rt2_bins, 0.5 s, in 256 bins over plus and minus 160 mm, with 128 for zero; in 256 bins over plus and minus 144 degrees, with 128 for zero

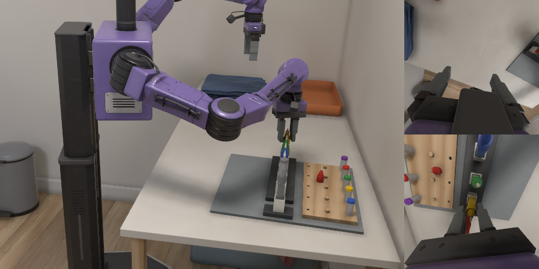R 550 -162 930, 1 0 -100, -100 -4 -1, 29. L 501 241 1102, 0 0 -100, 0 -100 0, 94. Base. Camera 115 -1522 1506, 11 92 -38, 99 -11 4

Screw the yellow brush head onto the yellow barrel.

0 127 128 127 128 128 177 255 128 128 128 128 128 128 0 128 128 128
